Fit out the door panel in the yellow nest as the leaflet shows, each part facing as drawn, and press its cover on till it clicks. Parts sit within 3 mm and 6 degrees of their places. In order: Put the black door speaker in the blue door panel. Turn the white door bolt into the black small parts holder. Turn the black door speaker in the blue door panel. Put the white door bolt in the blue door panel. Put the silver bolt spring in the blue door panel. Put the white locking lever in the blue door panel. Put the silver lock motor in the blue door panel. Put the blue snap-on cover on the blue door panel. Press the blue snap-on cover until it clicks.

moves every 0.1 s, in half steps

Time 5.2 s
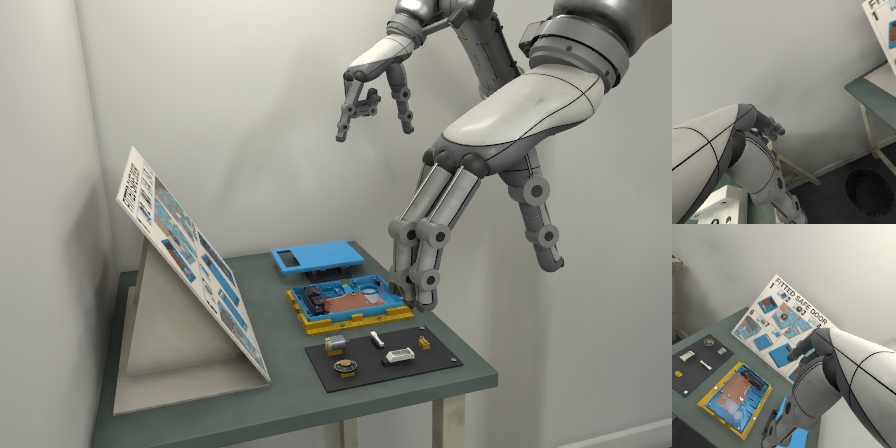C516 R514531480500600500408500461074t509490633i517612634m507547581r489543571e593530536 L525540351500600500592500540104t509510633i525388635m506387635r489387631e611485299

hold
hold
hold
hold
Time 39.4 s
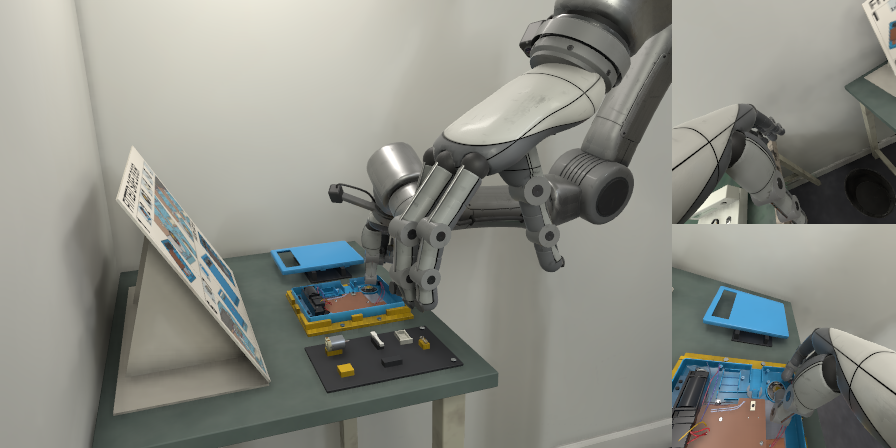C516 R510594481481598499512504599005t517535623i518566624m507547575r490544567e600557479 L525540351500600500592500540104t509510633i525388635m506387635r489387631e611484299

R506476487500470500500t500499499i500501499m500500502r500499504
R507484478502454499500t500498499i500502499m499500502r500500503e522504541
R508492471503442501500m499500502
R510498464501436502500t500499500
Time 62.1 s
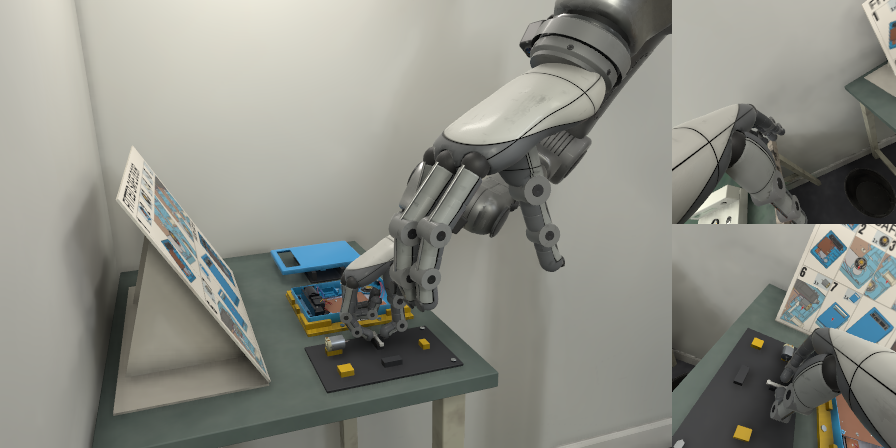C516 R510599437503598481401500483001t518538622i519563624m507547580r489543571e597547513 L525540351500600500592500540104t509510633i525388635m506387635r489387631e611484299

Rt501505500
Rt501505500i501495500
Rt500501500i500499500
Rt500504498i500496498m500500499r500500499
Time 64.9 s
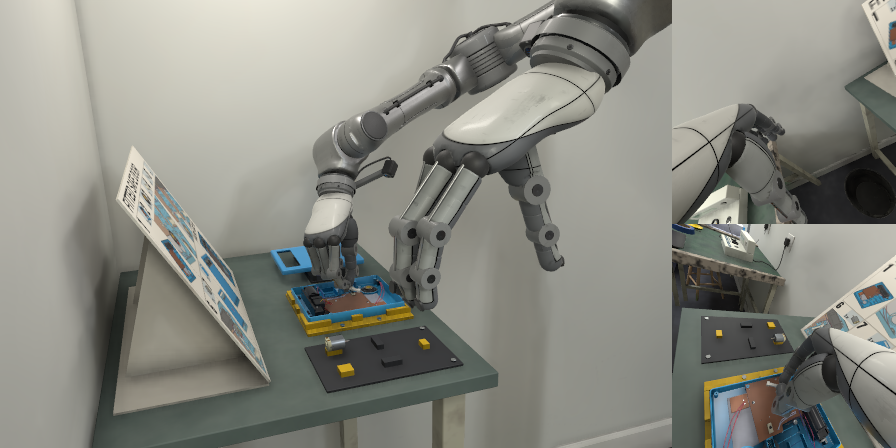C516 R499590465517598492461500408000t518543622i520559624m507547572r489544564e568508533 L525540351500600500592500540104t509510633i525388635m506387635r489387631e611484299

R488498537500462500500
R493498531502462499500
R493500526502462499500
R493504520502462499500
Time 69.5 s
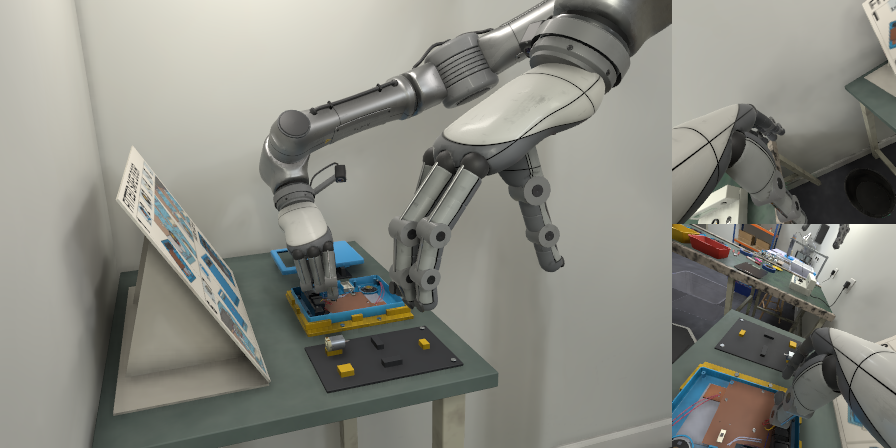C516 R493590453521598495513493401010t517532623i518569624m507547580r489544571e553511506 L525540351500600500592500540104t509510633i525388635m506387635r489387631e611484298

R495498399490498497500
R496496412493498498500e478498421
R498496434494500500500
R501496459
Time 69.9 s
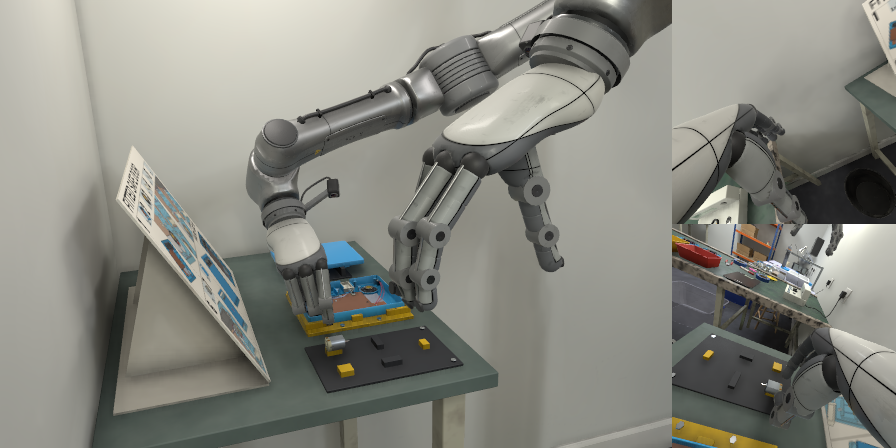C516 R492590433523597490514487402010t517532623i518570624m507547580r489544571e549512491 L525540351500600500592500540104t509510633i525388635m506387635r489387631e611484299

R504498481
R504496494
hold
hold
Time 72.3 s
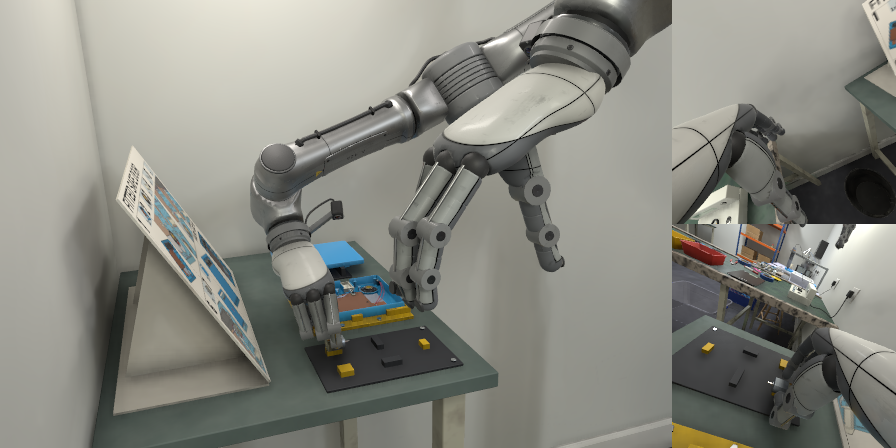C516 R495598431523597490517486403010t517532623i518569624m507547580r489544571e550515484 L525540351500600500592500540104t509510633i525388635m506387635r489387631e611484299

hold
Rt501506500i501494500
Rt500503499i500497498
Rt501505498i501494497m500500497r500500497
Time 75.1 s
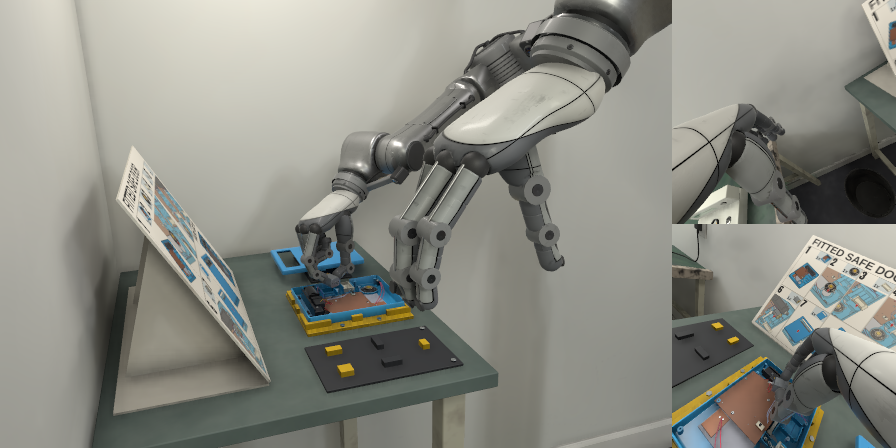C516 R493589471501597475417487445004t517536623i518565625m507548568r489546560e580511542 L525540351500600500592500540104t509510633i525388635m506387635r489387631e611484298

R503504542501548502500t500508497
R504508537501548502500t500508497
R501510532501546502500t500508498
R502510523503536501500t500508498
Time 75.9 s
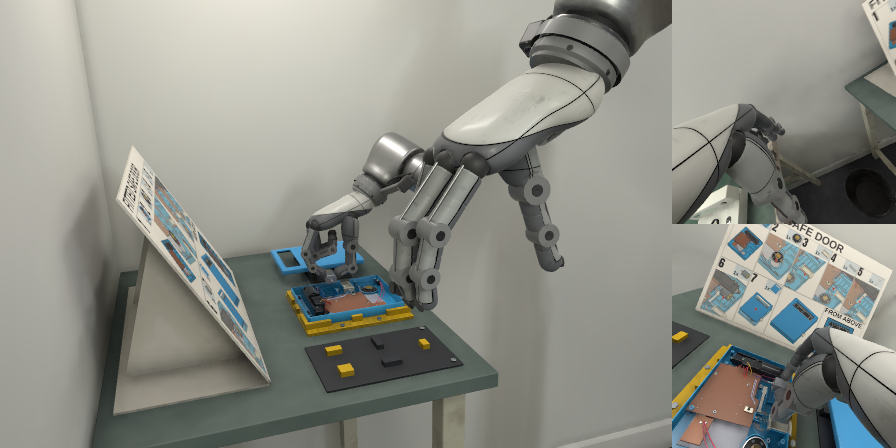C516 R493592480490597477402486484005t517537623i518565625m507549567r489547560e600533536 L525540351500600500592500540104t509510633i525388635m506387635r489387631e611484299

Rt500508497
R502498499t500508497
Rt500508497
R502498499t500508497
R501498497t500508497
R501498497t500508497
Rt500508497
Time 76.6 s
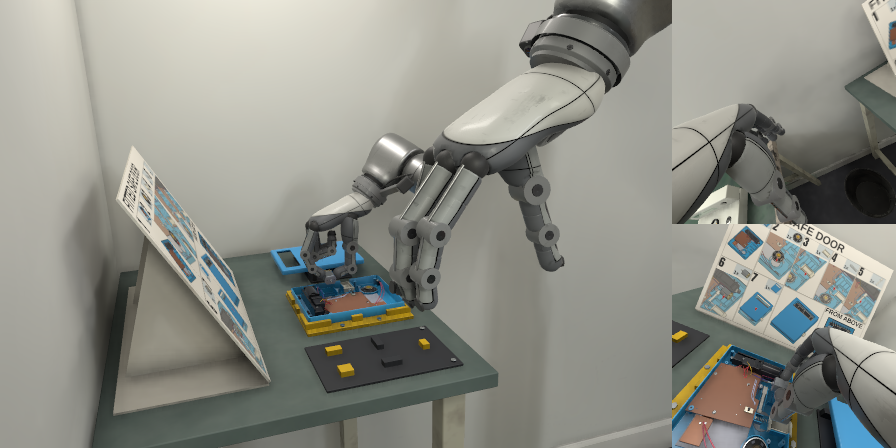C516 R492592479490597478402486484005t517537623i518565625m507549567r489547560e600534536 L525540351500600500592500540104t509510633i525388635m506387635r489387631e611484299

Rt500508497
Rt500508497
R502498499t500508497
R503506501497500499500t500508497
R503514503494500500500t500508497
R503516503494500500500t500508497
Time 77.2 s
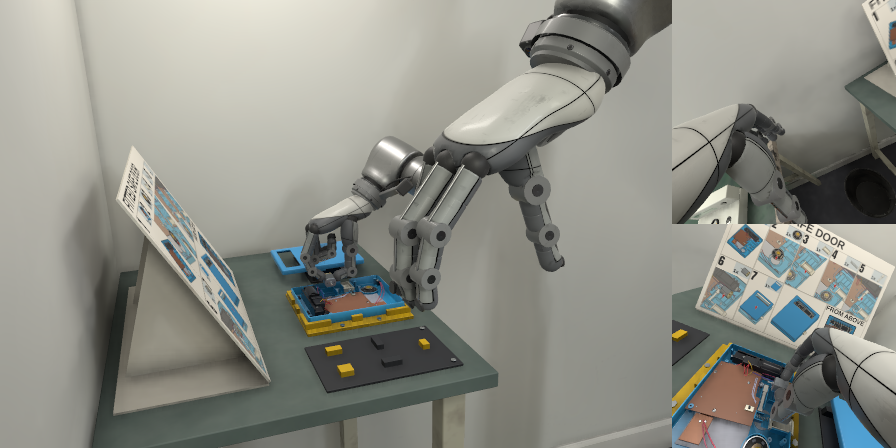C516 R492594480491596475402486484005t517537623i518565625m507549567r489547560e600534536 L525540351500600500592500540104t509510633i525388635m506387635r489387631e611484299

R503516501t500508497
R504512499t500508497
R504508499t500508497
Rt500508497
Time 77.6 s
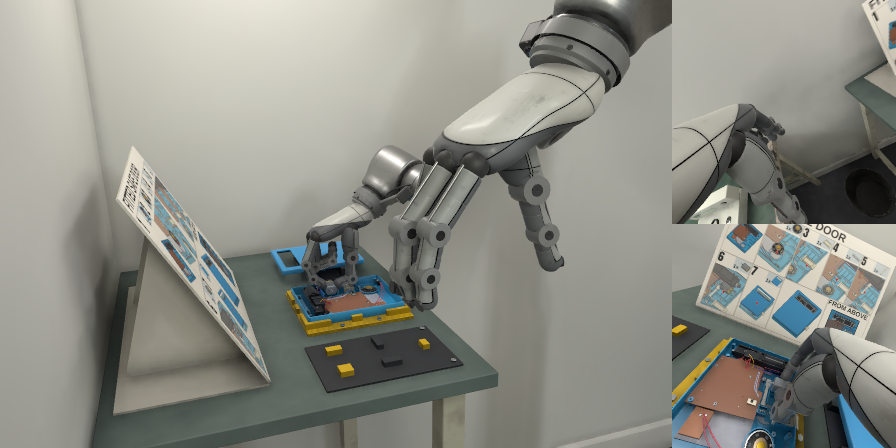C516 R493597480491596474402486484005t517537623i518565625m507549567r489547560e600535535 L525540351500600500592500540104t509510633i525388635m506387635r489387631e611484299

R502500499t500508497
Rt500508497
R501498502500498500500t499506498i501493497
Rt500502499i501498499
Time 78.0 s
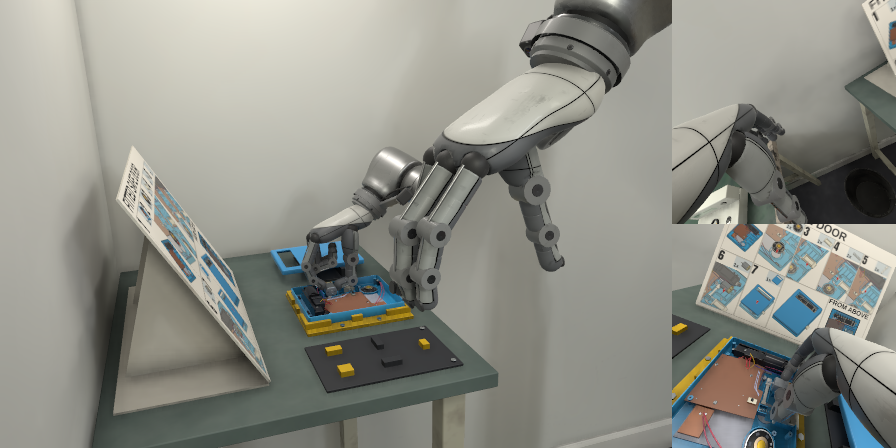C516 R492598480491596474402486483005t517536623i518565625m507549567r489547560e600535535 L525540351500600500592500540104t509510633i525388635m506387635r489387631e611484299

Rt500499500i500501500
hold
Rt500499500
Rt500498500i500502500
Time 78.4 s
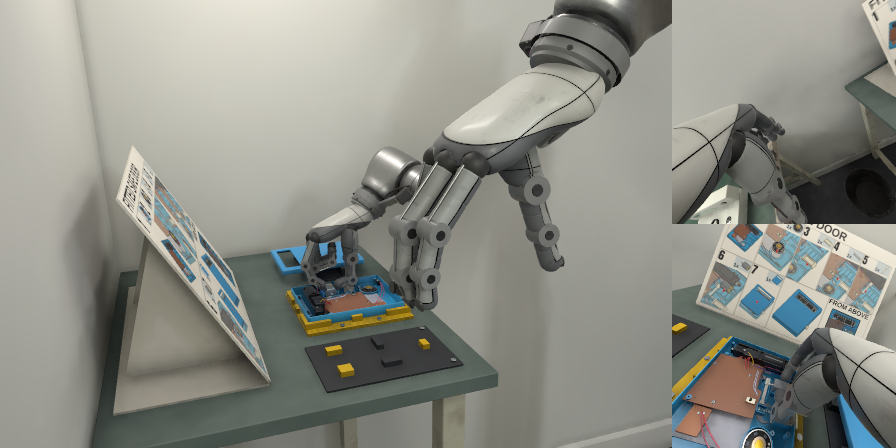C516 R492597480491596474402486483006t517535623i518566624m507549567r489547560e600534535 L525540351500600500592500540104t509510633i525388635m506387635r489387631e611484299

Rt499496500i499504500
Ri499505500
Ri499505500
Rt500498500i499505501
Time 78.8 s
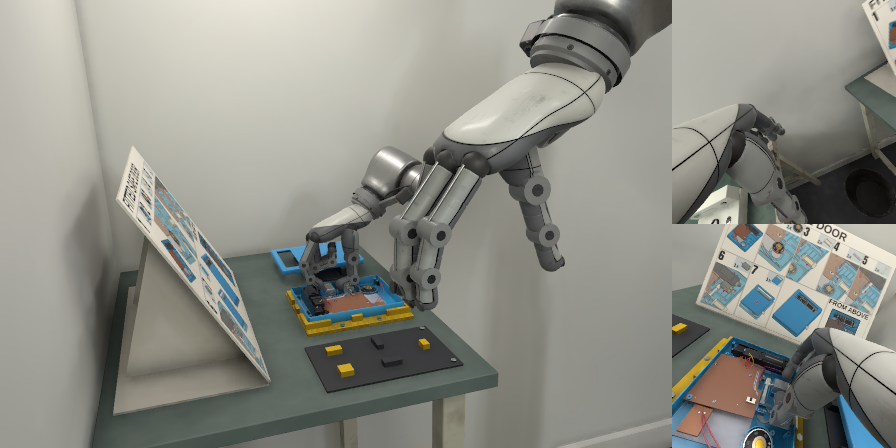C516 R492597480491596474402486483011t517532623i518570624m507549567r489547560e600534535 L525540351500600500592500540104t509510633i525388635m506387635r489387631e611484299

hold
hold
hold
R502494499
R502486499
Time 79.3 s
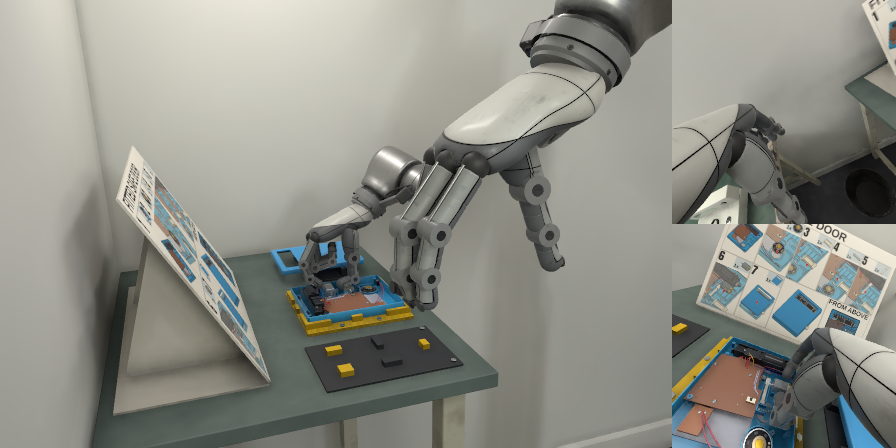C516 R492597480491596474402486483013t516531623i517572625m507549567r489547560e600534535 L525540351500600500592500540104t509510633i525388635m506387635r489387631e611484299

R503470501
R502458506i500498500m500499505r500498504
R501452513t500501500i500497499m500499506r500497507
R499454520m500499506r500498508
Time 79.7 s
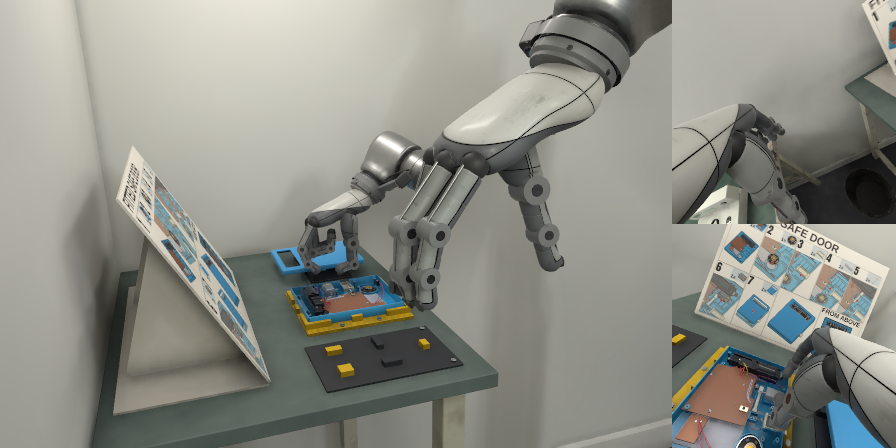C516 R492590482491596474402486483013t516531623i517572625m507548571r489545564e599531539 L525540351500600500592500540104t509510633i525388635m506387635r489387631e611484299

R500466522i500498499m499500507r500499506
R498478518m499500506r500500504
R499486509m500500505
Rr500500502
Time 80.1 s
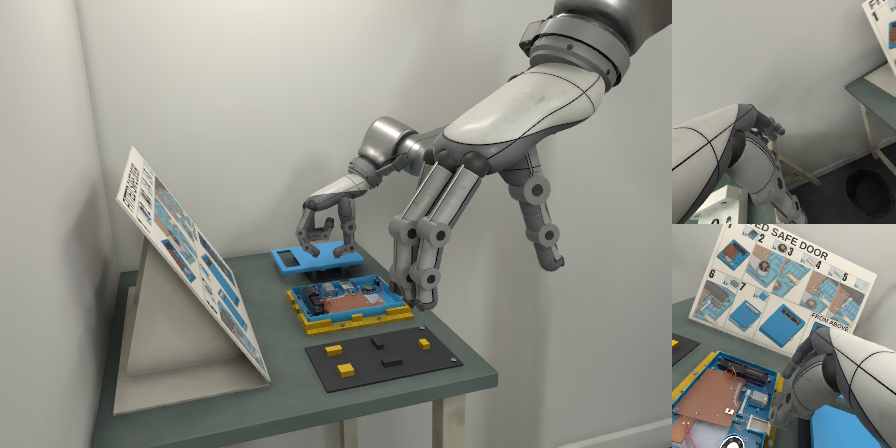C516 R491585486491596474402486483011t517532623i518570624m507547578r489544570e599526543 L525540351500600500592500540104t509510633i525388635m506387635r489387631e611484299

Rm500500502
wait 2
Rt499495504i499510502m500501505r500500501
Rt495476510i498527503m498515525r499502516
Rt492454508i502555496m497551541r497528543
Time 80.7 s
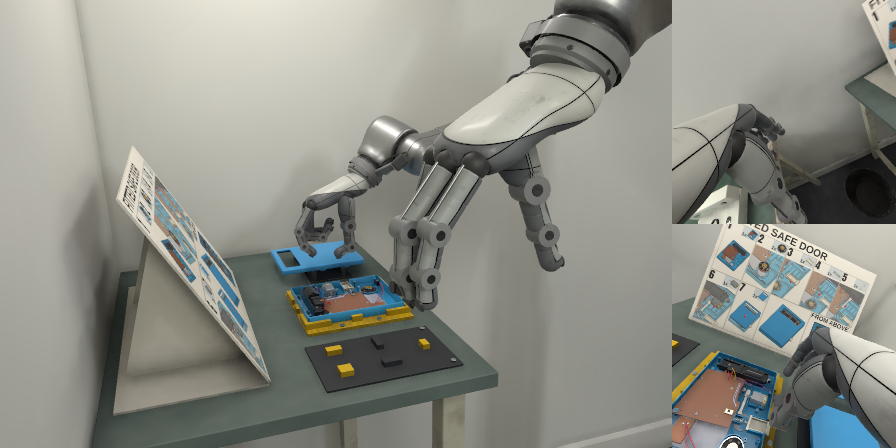C516 R491585486491596474402486483023t515525628i517581626m507549588r489543575e599526543 L525540351500600500592500540104t509510633i525388635m506387635r489387631e611484299

Rt491440491i504556488m498581529r497574545
Rt494451482i507539488m501576509r496595519
Ri507521489m503549491r502572495
Rt499490491m502521491
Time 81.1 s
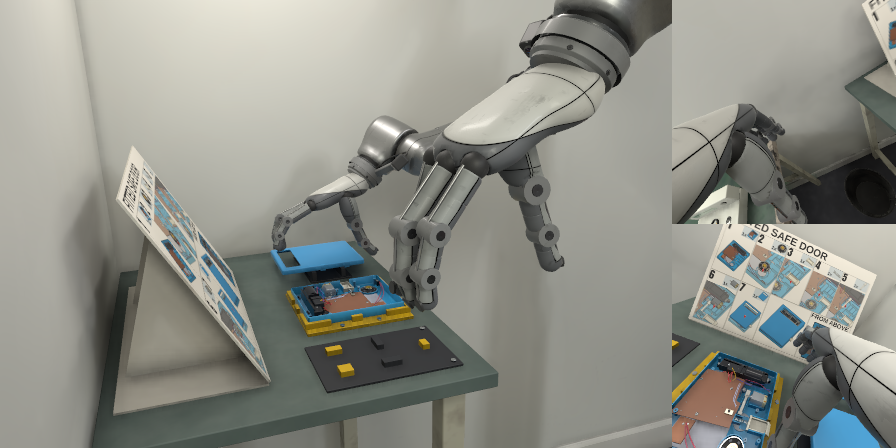C516 R491585485491596474402486483104t506464618i523637615m505635617r486634615e599526543 L525540351500600500592500540104t509510633i525388635m506387635r489387631e611484299

Rr503509494
R502498499500502500500t500500499i500499502m500499502r501499502
R501498504502508499500t500505503i500495505m500494506r500496504
R501498508502516499500t501505504m500493507r500495505
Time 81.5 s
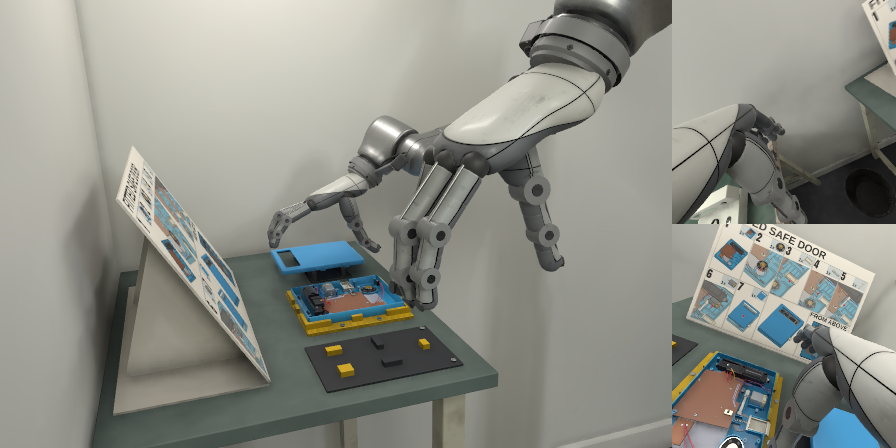C516 R491585486491596474402487486104t506463616i525640614m506639615r489639612e599527542 L525540351500600500592500540104t509510633i525388635m506387635r489387631e611484299

R499498513506530498500t501506504i500495505r500495505
R498498522509546496500t500504504i500495504m500496504r500495504
R495498532509556496500t500502502i500499500m501500500
R492500540510562494500t500504502i500498501m500498501
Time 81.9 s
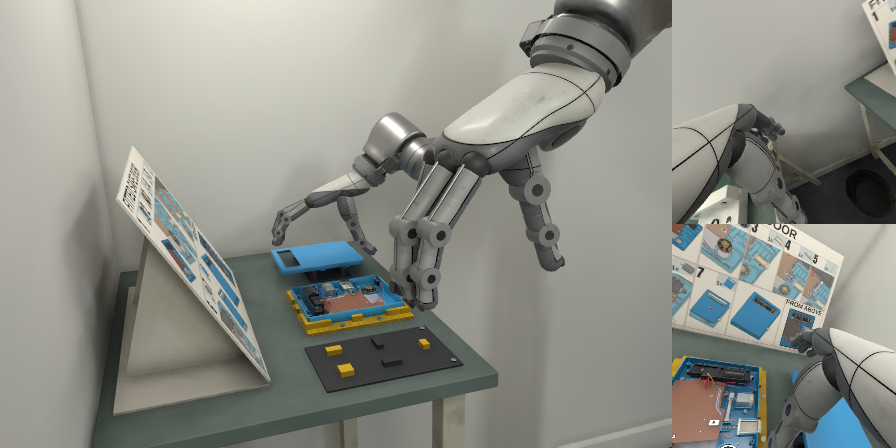C516 R490585491486597482402489516104t506469621i525634619m506634621r488633617e603537533 L525540351500600500592500540104t509510633i525388635m506387635r489387631e611484299

R489502549510564492500t500500501m500499501e477534440
R485502557510564492500t500502501i500501500m500500501e465520447
R483500562509564490500t499504502i500499500m500499500
R485500561508562488500t499506504i500498501m500498500
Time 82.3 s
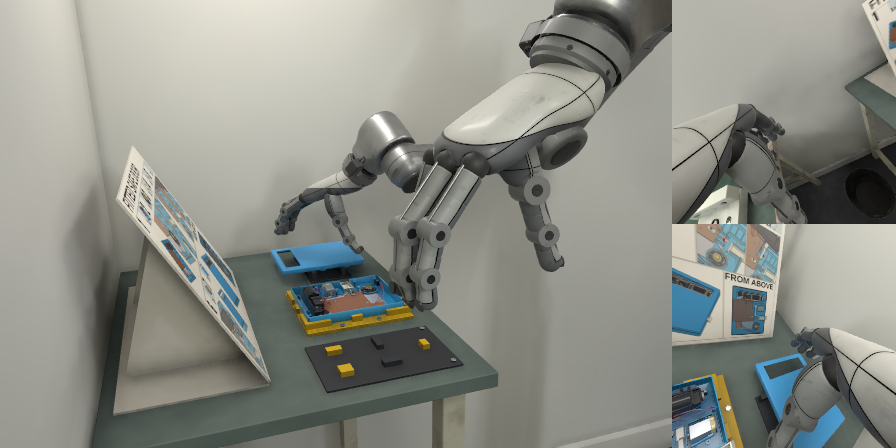C516 R486585504487599494420493559104t507471622i525634619m507634621r488633617e598543522 L525540351500600500592500540104t509510633i525388635m506387635r489387631e611484299

R487498554508562488500t499505504m500498501
R488498547506562489500t499503502m500499501
R490498536505560490500t499501501
R494498528504552488500t499493496i500500501m500501500
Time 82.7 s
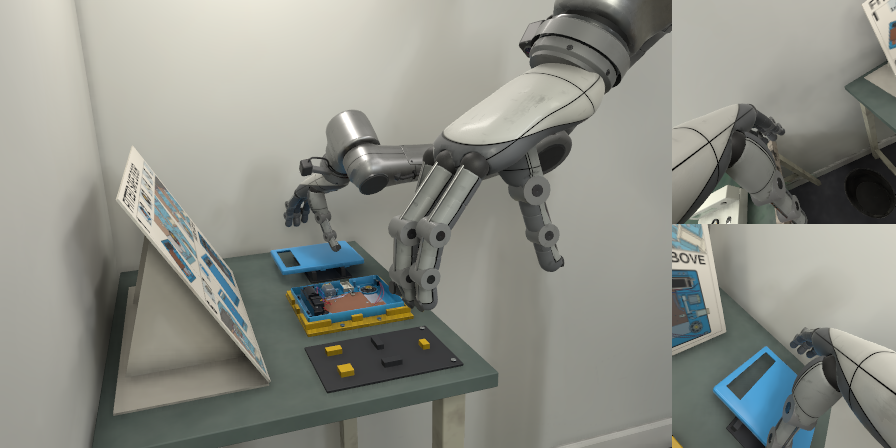C516 R483586515494600500453497588104t507476626i525632620m506632622r488633617e586543510 L525540351500600500592500540104t509510633i525388635m506387635r489387631e611484299

R495496519503538490500
R498496511502524495500
hold
R503496501502504499500
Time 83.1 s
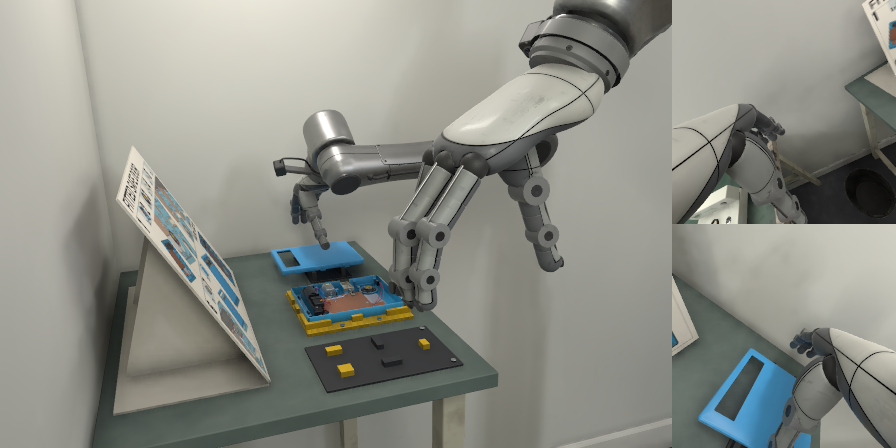C516 R482586518499600502472498596104t506469622i525632621m506633622r488633617e579540505 L525540351500600500592500540104t509510633i525388635m506387635r489387631e611484299

hold
hold
R506510500
R509524501
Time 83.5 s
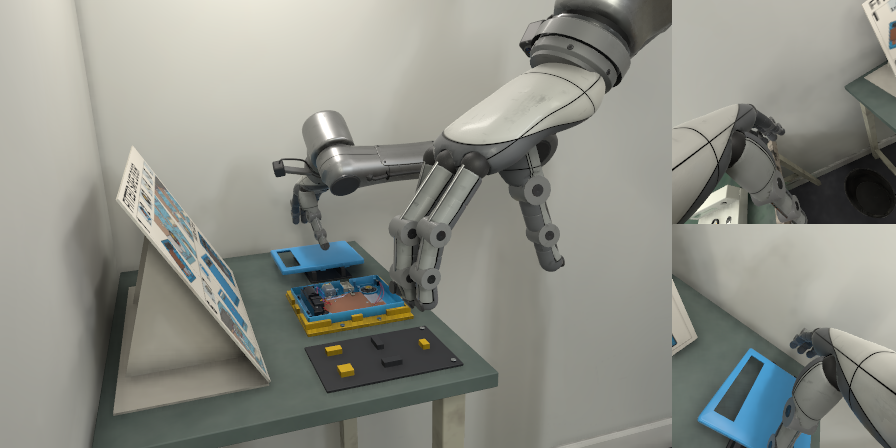C516 R483587518500600503472497596104t506469622i525632621m506633622r488633617e579540504 L525540351500600500592500540104t509510633i525388635m506387635r489387631e611484299

R511532502e504504500
R509532501
R506528500
R504522499
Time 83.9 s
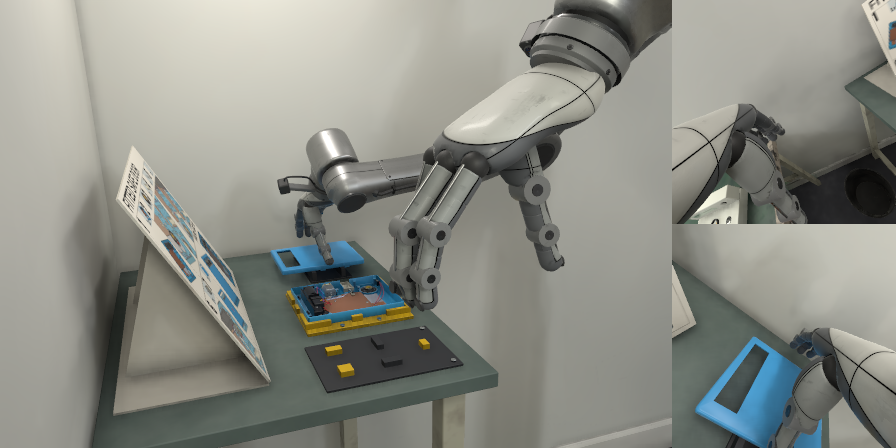C516 R484594518500600503472498596104t506469622i525632621m506633622r488633617e580542504 L525540351500600500592500540104t509510633i525388635m506387635r489387631e611484299

R502514499
R502508499
hold
R504498499
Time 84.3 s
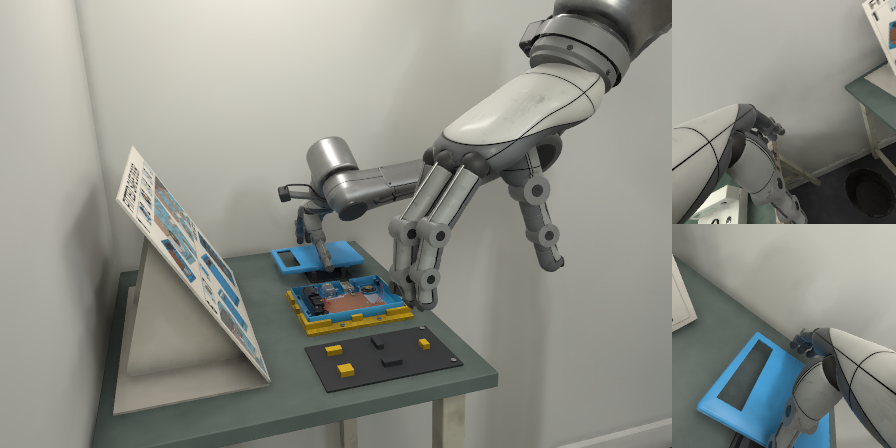C516 R484597519500600503472497596104t506469622i525632621m506633622r488633617e580542503 L525540351500600500592500540104t509510633i525388635m506387635r489387631e611484299

Rt500501501i500499501m500498501r500500501
Rt501506504i500496504m500495504r500496504
R502498499t501510505i500492507m500492507r500492506
Rt501512505i500490508m500490508r500490508
Rt501505503i500488508m500489508r500489508
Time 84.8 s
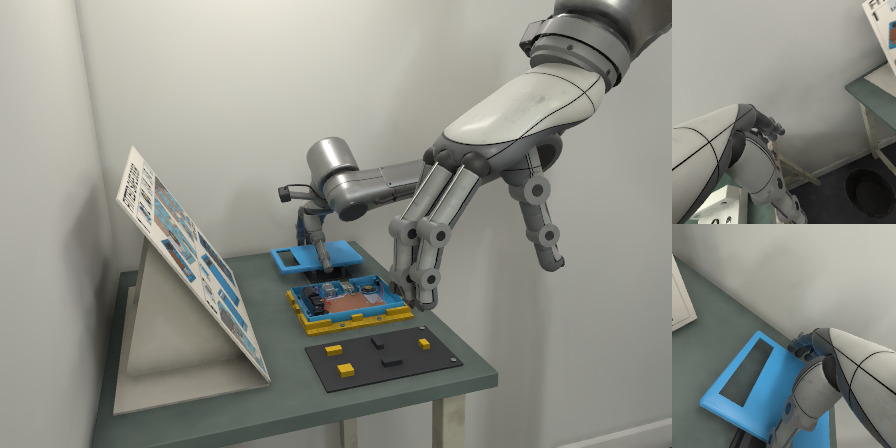C516 R484597519500600502472497596104t507477627i525625628m506625628r488626623e580542503 L525540351500600500592500540104t509510633i525388635m506387635r489387631e611484299

Rt499492496i500488507m500488507r500489507
Rt499493496i500495501m500499499r500493504
Rt499501500i500496500m500502497
Rt499508503i500495500m500502497
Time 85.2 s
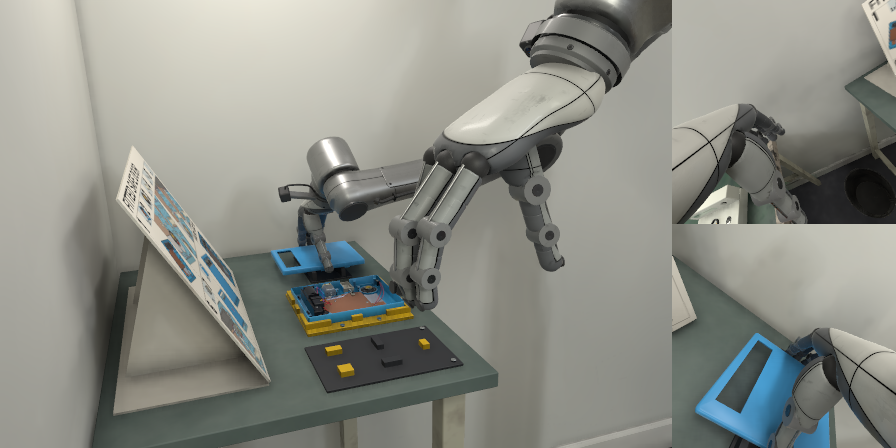C516 R484597519500600503472497596104t507472625i525617632m506619631r489617630e580542503 L525540351500600500592500540104t509510633i525388635m506387635r489387631e611484299

Rt499510505i500494502m500497501r500497501
Rt499509504i500493503m500496502
Rt498507503i500492503m500497501r500495501
Rt498508503r500496501
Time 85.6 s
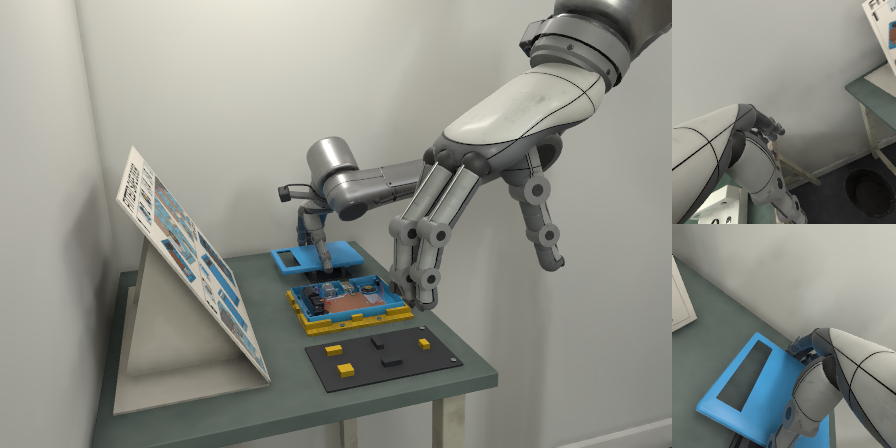C516 R484597519500600503472497596104t507476627i525616632m506617632r489616630e580542503 L525540351500600500592500540104t509510633i525388635m506387635r489387631e611484299

Rt498509503i500493502
Rt498509503
Rt498508503
R504492499t498508503
R504484499t498508503m500498501
R503472497t498508503m500499501
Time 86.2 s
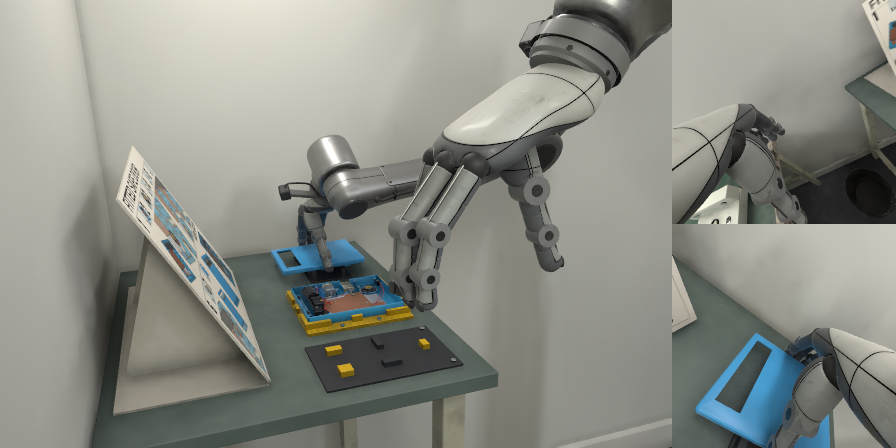C516 R484596518500600503472497596104t507476627i525615633m506616632r489615630e580542504 L525540351500600500592500540104t509510633i525388635m506387635r489387631e611484299

R503464492t498508503i499494502
R508462477t498508503
R513468461t498508503m500499500
R519480439t498508503
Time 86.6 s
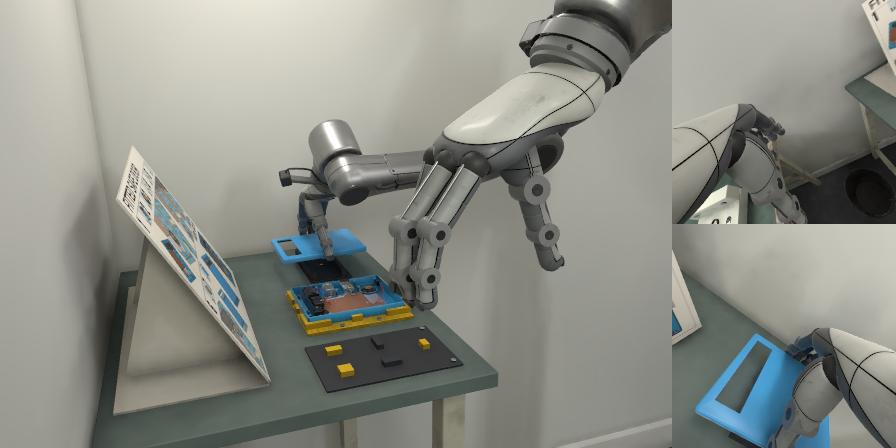C516 R485589514499600502472497596104t507476627i525615633m506616632r489615630e581543503 L525540351500600500592500540104t509510633i525388635m506387635r489387631e611484299

R525490420t498508503e504514466
R528496406t498508503e506516459
R530500399500498500500t498508503e507518450
R530502399t498508503e505516447
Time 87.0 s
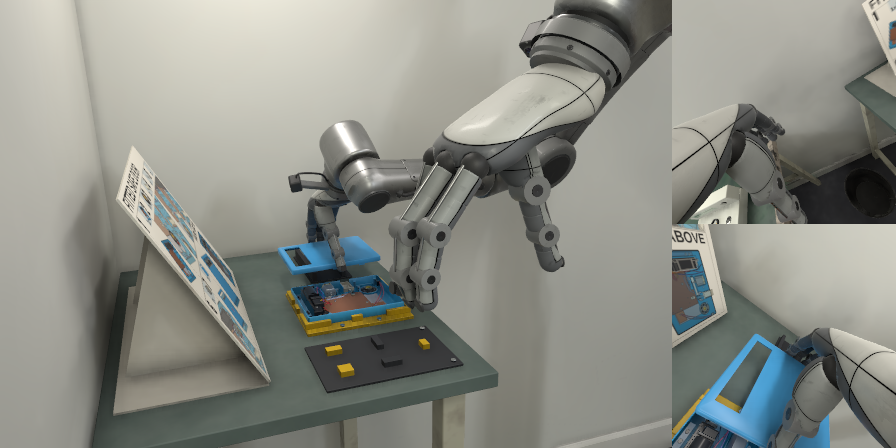C516 R491588495499600503472497596104t507476627i525615633m506616632r489615630e584547495 L525540351500600500592500540104t509510633i525388635m506387635r489387631e611484299

R528504401t498508503
R526506413t498508503
R522506429t497508503
R516504451t497508503
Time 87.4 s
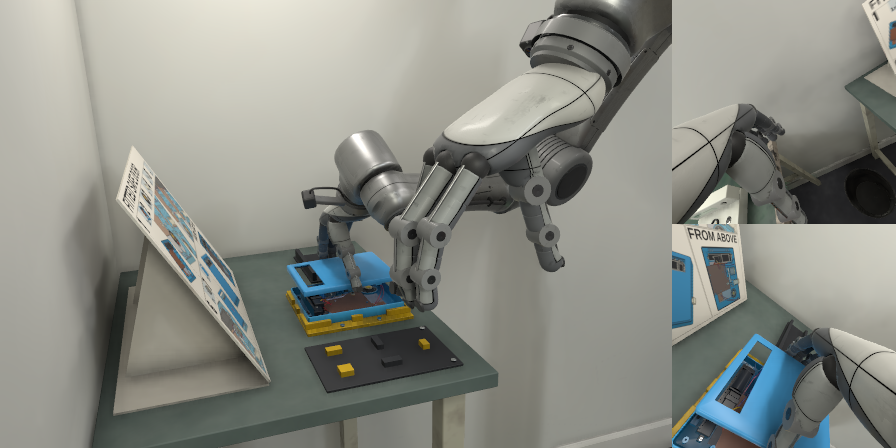C516 R497590476499600503471497596104t507476627i525615633m506616632r489615630e586550485 L525540351500600500592500540104t509510633i525388635m506387635r489387631e611484299

R511502472t497508503
R506500487t497509503i500495501
Rt497509503
Rt498512503i500491503m500494502
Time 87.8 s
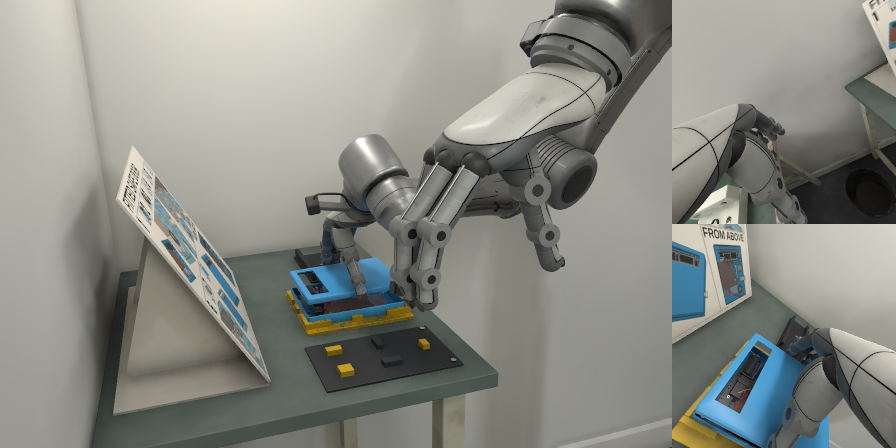C516 R498590472499600503471497596104t507477628i525615632m506616632r489615630e586550482 L525540351500600500592500540104t509510633i525388635m506387635r489387631e611484299

Rt499517504i500486505m500490504r500496501
Rt498516503
Rt498514503i499484505r500494501
R503498501t498513502i499485504
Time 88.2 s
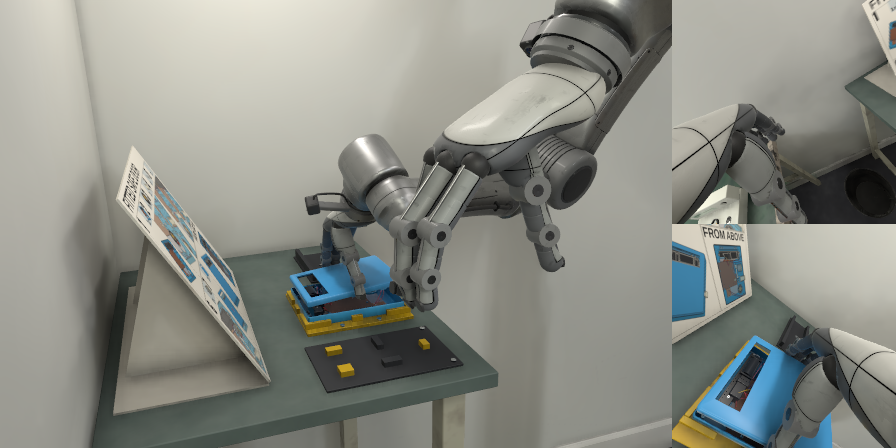C516 R498590472499600503471497596104t508481628i526617633m506617634r489617630e586550482 L525540351500600500592500540104t509510633i525388635m506387635r489387631e611484299

Rt497512502
Rt497512502r500494502
R503498501t497512502
Rt497512502
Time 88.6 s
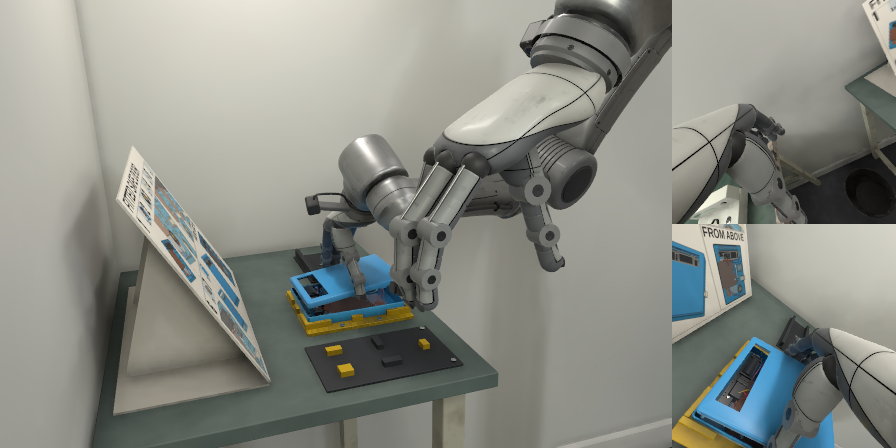C516 R498590472499600503471497596104t508481628i526617633m506617635r489617630e586550482 L525540351500600500592500540104t509510633i525388635m506387635r489387631e611484299

Rt497512502m501490501r500493502
R502500499500500504500t497512502r500492502
R506508498498502511500t497512502
R507514497498502518500t497512502
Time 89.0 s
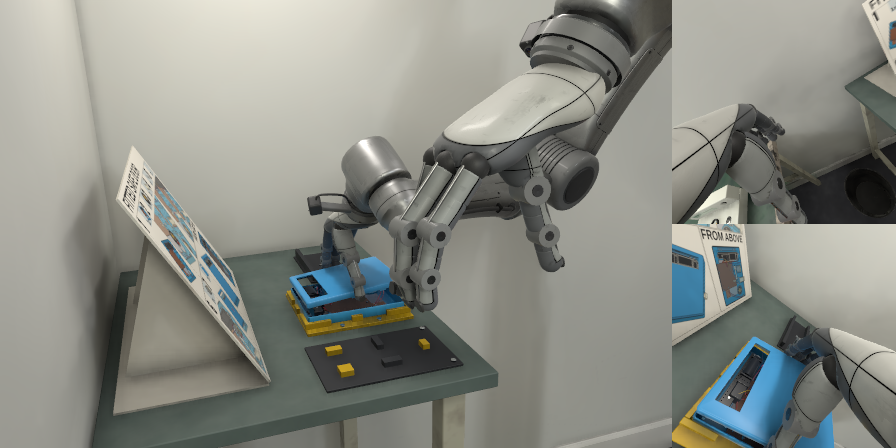C516 R498591472495600502472497596104t508481628i526617633m507616634r489617630e588551483 L525540351500600500592500540104t509510633i525388635m506387635r489387631e611484299

R507516497499502520500t496512502
R507514497499502515500t496512502
R506508498t496512502r500492502
R502506499501500502500t496512502i498485504
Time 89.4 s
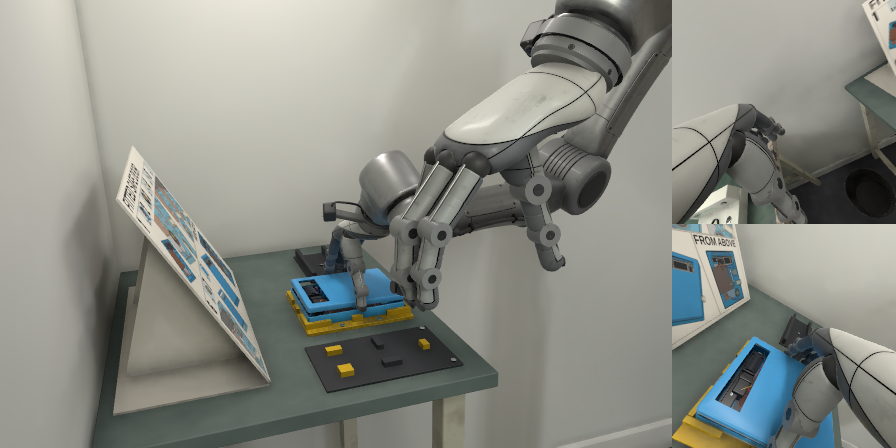C516 R498594472485599501474495596104t508481628i526617633m507616634r489617630e593554483 L525540351500600500592500540104t509510633i525388635m506387635r489387631e611484299

Rt496512502
R502500499t496512502
Rt496512502r500491502
Rt496512502m500491501
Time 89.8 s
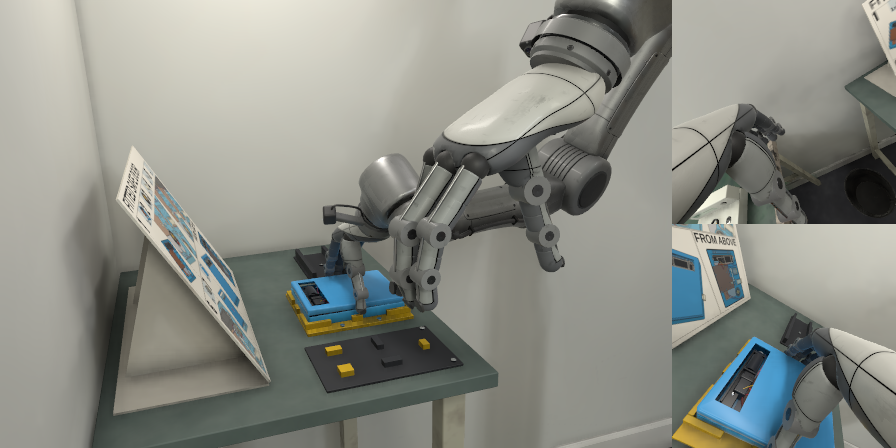C516 R498595472485599502474494596104t508480628i525617633m507616634r489617630e593554483 L525540351500600500592500540104t509510633i525388635m506387635r489387631e611484299

Rt496512502r500492502
Rt496512502i499484504
Rt498506502i499492503m500495501r500496501
Rt500500501i500501500m501500500r500499500
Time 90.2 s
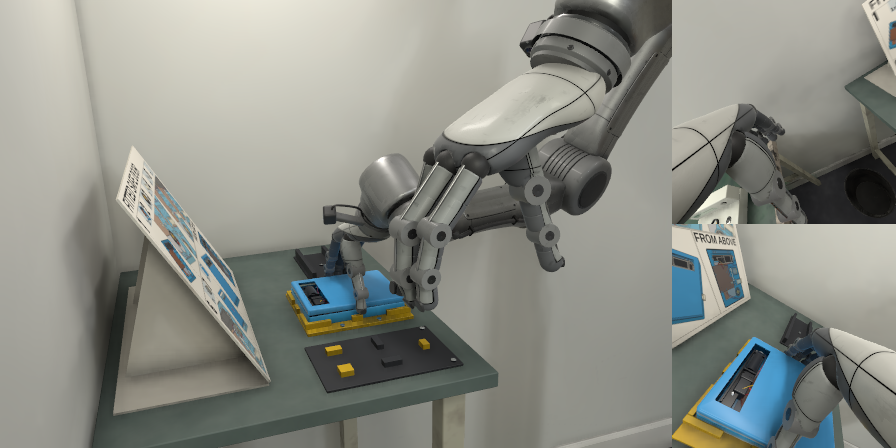C516 R498595472485599502474494596104t508480628i525617633m507616634r489617630e593554483 L525540351500600500592500540104t509510633i525388635m506387635r489387631e611484299

Rt500500499m500501500r500501500
Rt500500499i500500499m500501499r500501499
Rt500500499i500500499m500501499r500501499
Rt500499500i500503498m500501499r500501499
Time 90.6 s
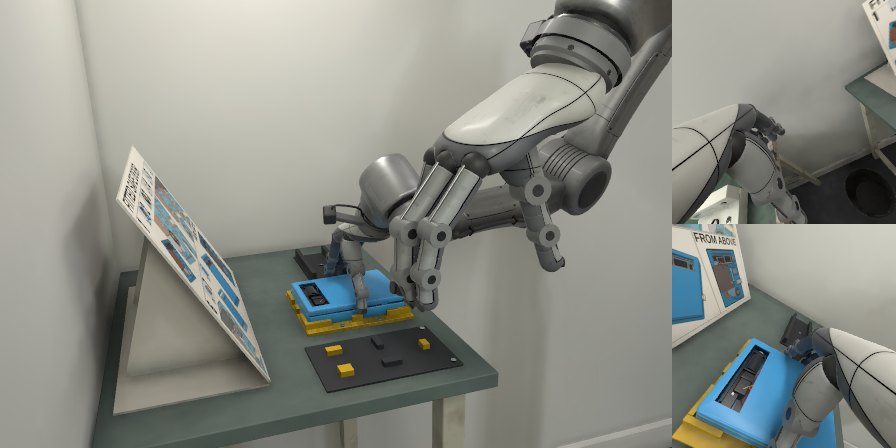C516 R498595472485599502474494596104t507478627i525618633m507618634r489618629e593554483 L525540351500600500592500540104t509510633i525388635m506387635r489387631e611484299

Rt499495499i500507495m500505497r500505497
Rt499491497i500513490m500510493r500509494
Rt499492496i500512489m500510492r500509494
Rt500496498i500506495m500506495r500506495
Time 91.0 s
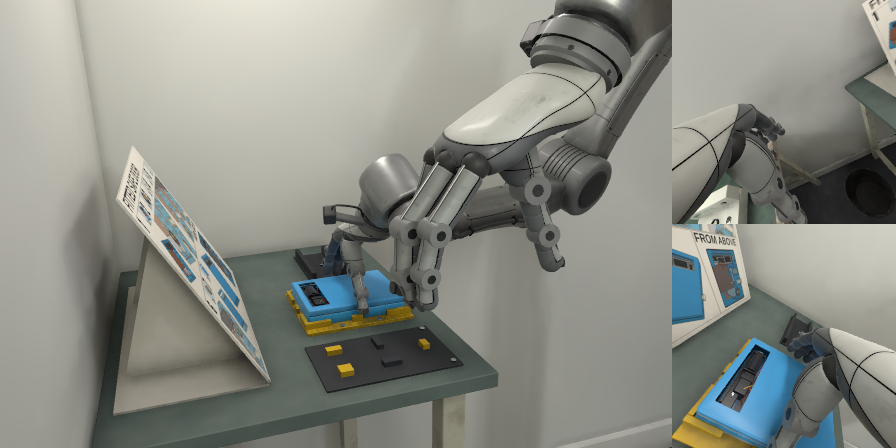C516 R498595472485599502474494596104t507472625i525628625m507627627r489626624e593554483 L525540351500600500592500540104t509510633i525388635m506387635r489387631e611484299

Rt500500499
Rt500504502i499498502r500501499
hold
hold
R503494501499500498500
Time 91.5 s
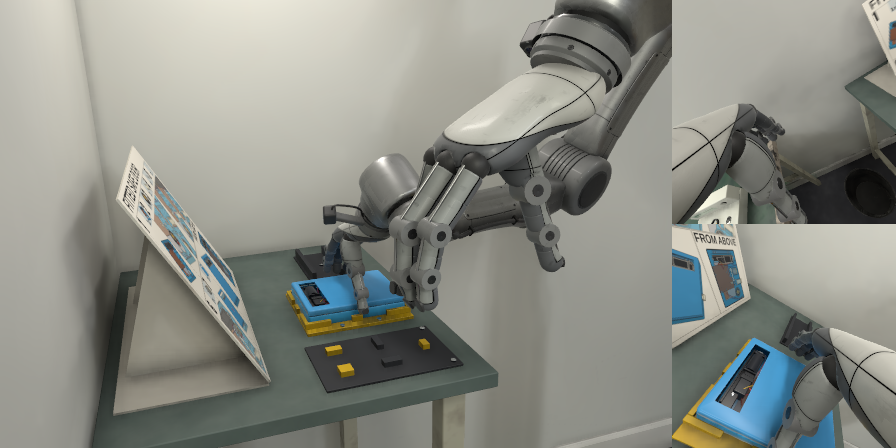C516 R498595472485599502474494596104t507474626i525628625m507629625r489629621e593554483 L525540351500600500592500540104t509510633i525388635m506387635r489387631e611484299

R502486499499500492500
R500480500498500488500t500503501i500497503m500496503r500496503e473486497
R497476499499500485500t501507502i500493505m500492505r500493505
R497476497499500485500t501510504i500490507m500490507r500490507
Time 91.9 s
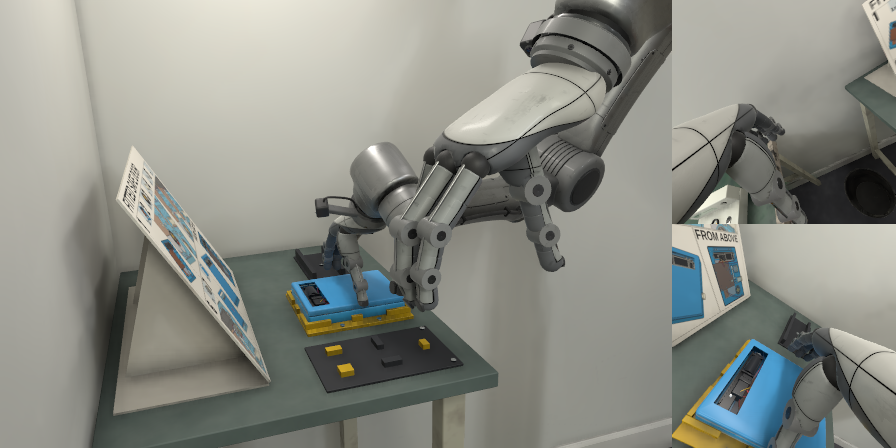C516 R498592472493600501473498596104t507476627i524626627m507625628r489626624e589552483 L525540351500600500592500540104t509510633i525388635m506387635r489387631e611484299

R499480496499500487500t501511505i500489507m500489507r500489507
R499486498499500492500t501509505i500489506m500489505r500489505
Rt501505503i500488504m500488503r500489503
R502496499499500498500t500500499i500492502m500494501r500495501
